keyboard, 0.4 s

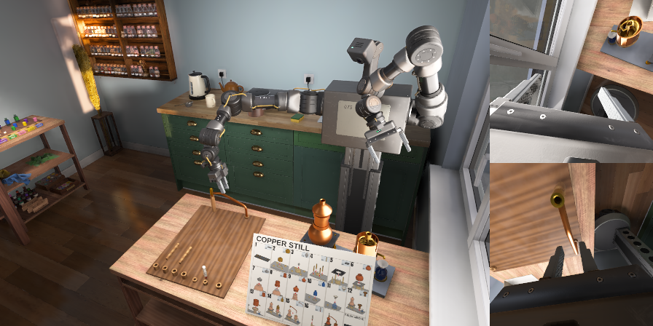R -166 910 1307, 24 97 -10, 39 0 92, 30. L 526 642 1088, 39 80 -45, -78 55 29, 110. Base. Camera 1079, -4 51 86, 100 7 0

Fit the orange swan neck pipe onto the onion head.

R> d1 f30
